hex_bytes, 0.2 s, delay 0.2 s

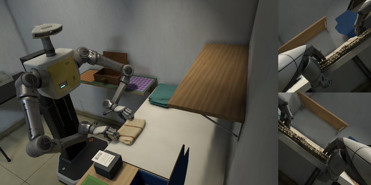R -255 900 906, 66 71 -23, 67 -70 -23, 61, tips 12 10 134, 25 88 135, 6 87 136, -12 88 132. L -166 902 1090, 58 71 -41, -58 71 41, 58, tips 13 -14 134, 25 -89 135, 6 -89 135, -11 -83 131. Base. Camera 904, -5 52 85, 100 10 0

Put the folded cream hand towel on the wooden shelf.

7FD8067E28008008008EE8078288008007DE8018007D87FB8007CB8008047FD7EE8008008009078057E2800800820801800822801800828800800800800
